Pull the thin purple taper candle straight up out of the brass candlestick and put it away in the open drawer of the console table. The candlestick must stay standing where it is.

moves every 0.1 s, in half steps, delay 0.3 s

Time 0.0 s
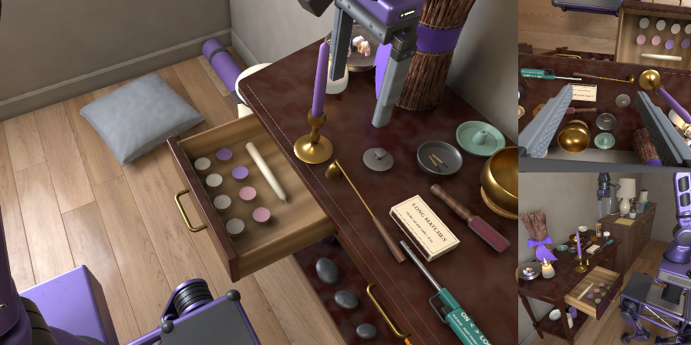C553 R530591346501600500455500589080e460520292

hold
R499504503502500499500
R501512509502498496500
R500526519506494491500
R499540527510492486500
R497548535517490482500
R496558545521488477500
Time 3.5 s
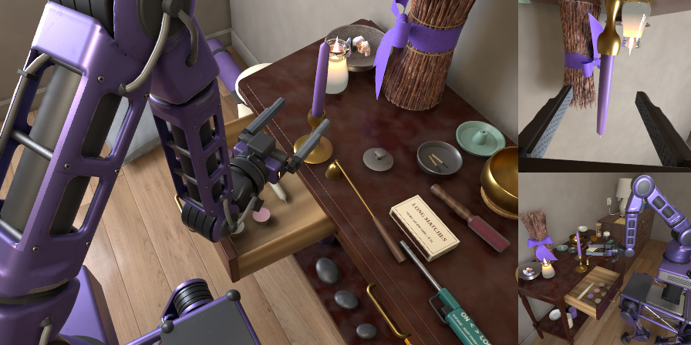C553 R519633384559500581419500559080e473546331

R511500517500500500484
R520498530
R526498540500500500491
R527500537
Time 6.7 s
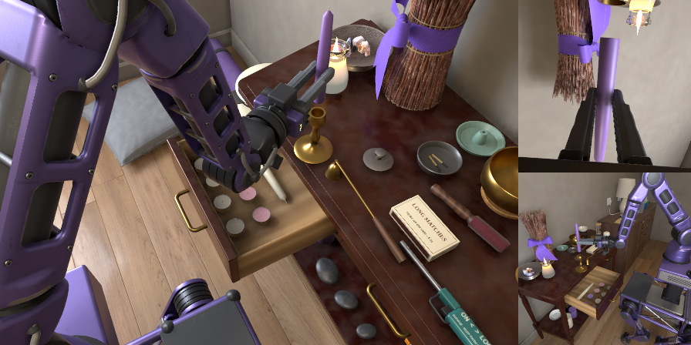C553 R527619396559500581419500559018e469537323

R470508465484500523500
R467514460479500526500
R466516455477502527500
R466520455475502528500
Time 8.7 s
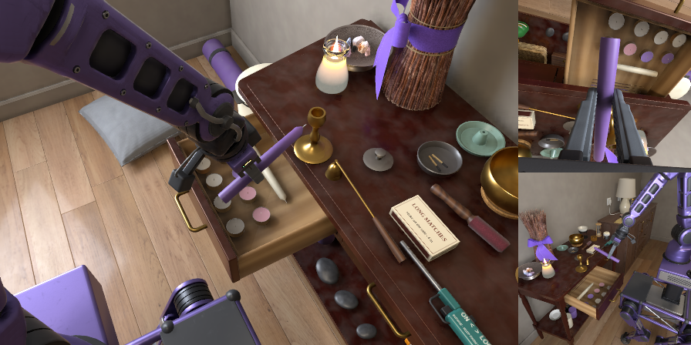C553 R496645359520593530439488579018e450518293

R486540483471508521500
R487542487471508521500
R492542491473510520500
R495546496473508520500
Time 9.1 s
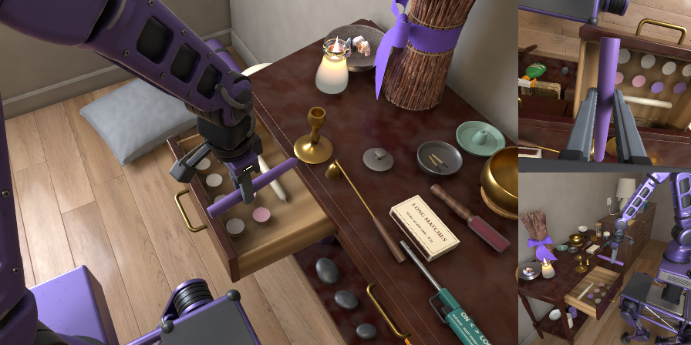C553 R492654354506600508446496584018e456521302

R501550497475508524500
R504554502479508526500
R512552507487506528500
R522550512496504524500
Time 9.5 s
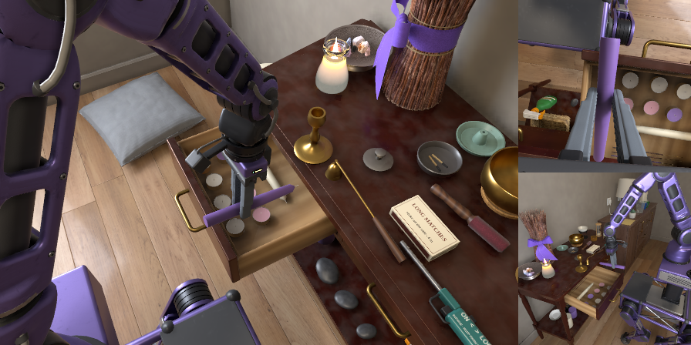C553 R490662352492599489451505587018e464530315

R539546520506502513500
R550540529513502501500
R555536529515502490500
R549536523514500481500
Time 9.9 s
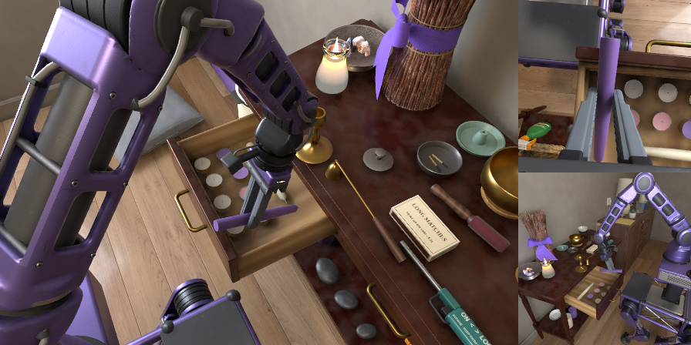C553 R494675354471593480454505589018e478543325

R533542517512500475500
R515548509513500472500
R504556502514500474500
R498560497512500475500
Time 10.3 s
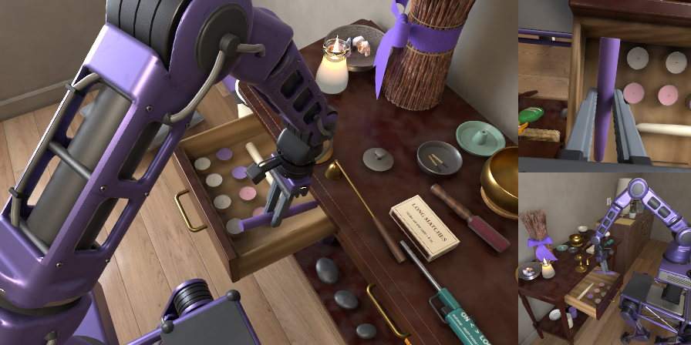C553 R505683360479597489454500589018e485550327

R497556495508500483500
R496544498505500492500
R500532500
R498522501502500499500
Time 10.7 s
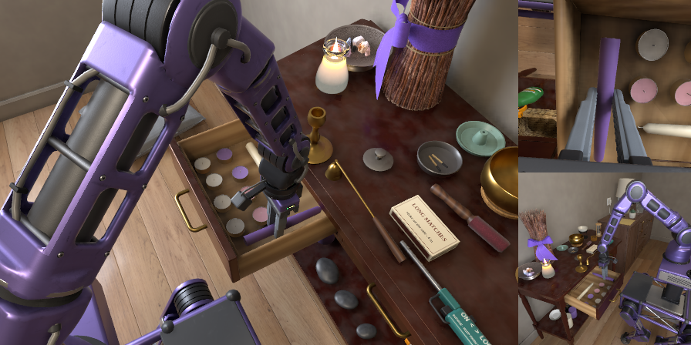C553 R505696360497600498454500589018e482552331

hold
hold
R499504498499500498512
R499502498
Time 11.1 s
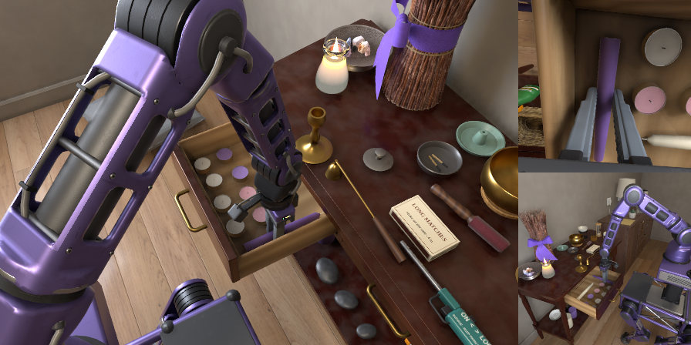C553 R505701360499600500455499589018e483557334

R500498500500500500500
R500494500
R500488500
R498476501
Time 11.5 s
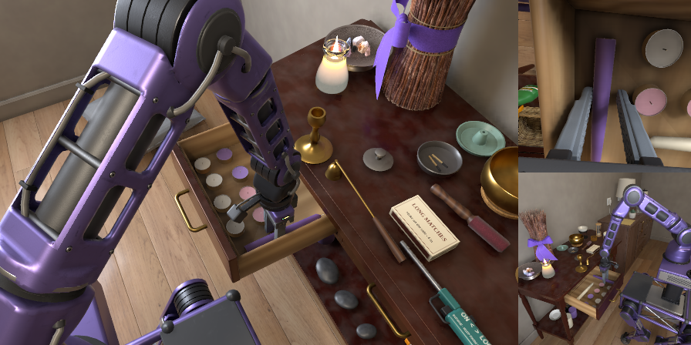C553 R505701360499600500455500589030e483557335

R500456500
R499436498
R495416496
R491404497500500500540
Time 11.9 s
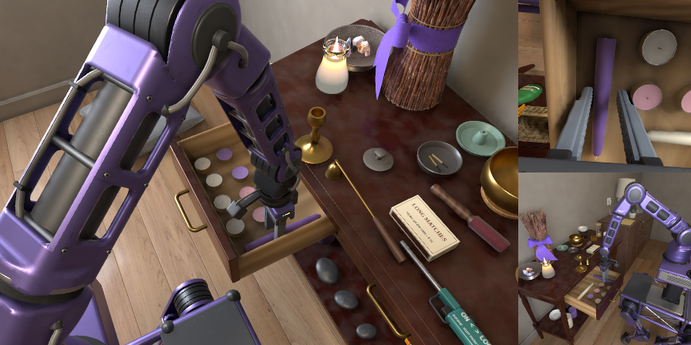C553 R505697360499600500455500589030e482555334

R487398494500500500540
R482402490498500501540
R479416490498500501527
R482432490
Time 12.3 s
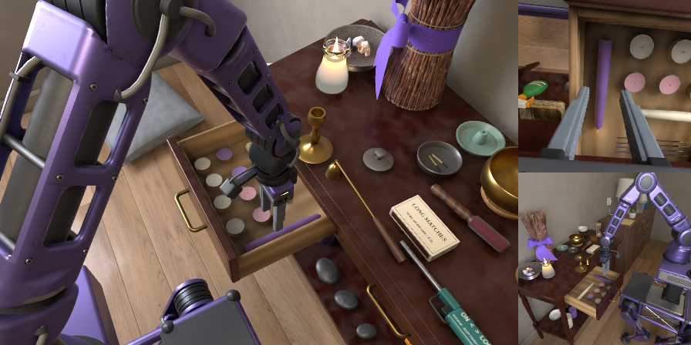C553 R504678359500600500454500589046e475542326

R486452493
R490472495
R493488497
hold
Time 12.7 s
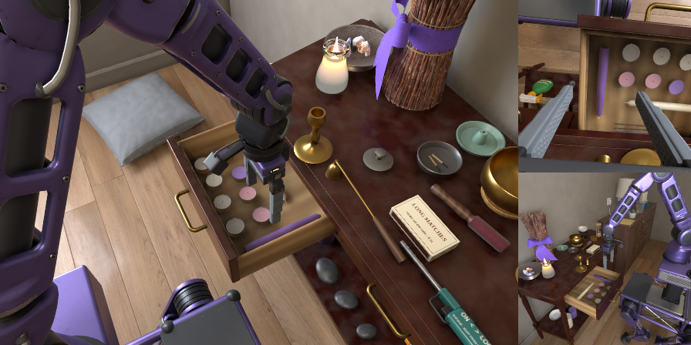C553 R500661357499600500455500589080e465530315

hold
hold
hold
hold
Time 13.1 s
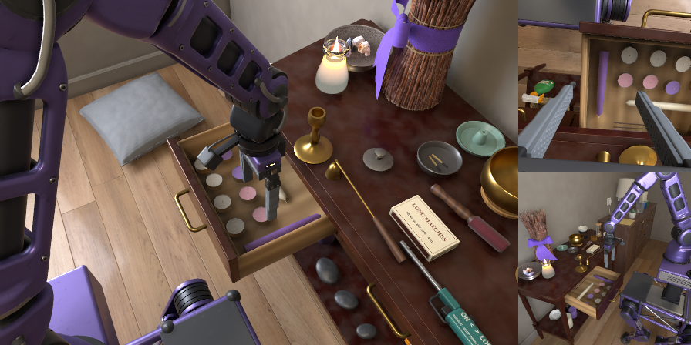C553 R498659357499600500455500589080e463528313

hold
hold
hold
hold
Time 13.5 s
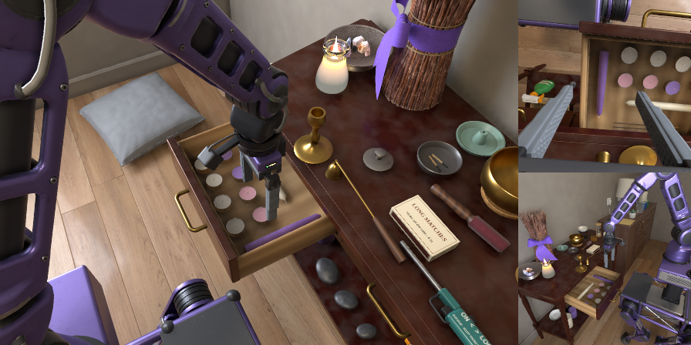C553 R498659357499600500455500589080e463528313

hold
hold
hold
hold
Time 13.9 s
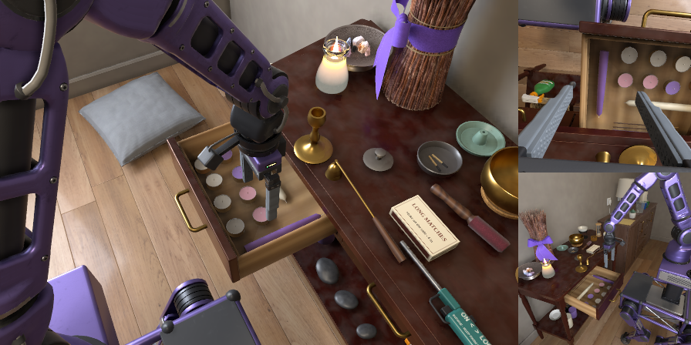C553 R498659357499600500455500589080e463528313

hold
hold
hold
hold
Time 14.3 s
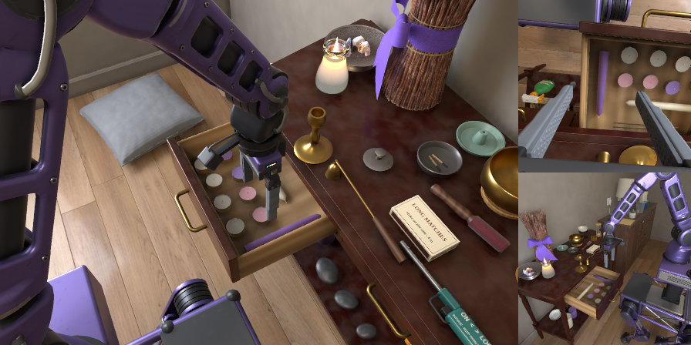C553 R498659357499600500455500589080e463528313

done
